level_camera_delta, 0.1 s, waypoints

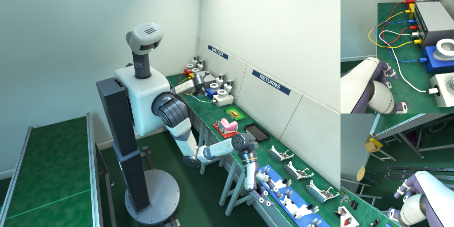R 358 642 304, 73 28 -62, -67 45 -58, 12, tips 15 28 124, 15 66 125, 6 43 74, -10 41 66, -22 39 59. L 243 768 1181, 56 82 11, 53 -26 -81, 32, tips 15 -14 125, 15 -79 125, 6 -43 74, -10 -40 66, -22 -39 59. Base. Camera 894, -1 63 78, 100 2 0

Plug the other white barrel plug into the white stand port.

R501502499500500500501t500500500i500500500m500500500r500500499l501500500 L465481484500498501501t500500500i500499500m499499499r500501499l500500500 B500500500
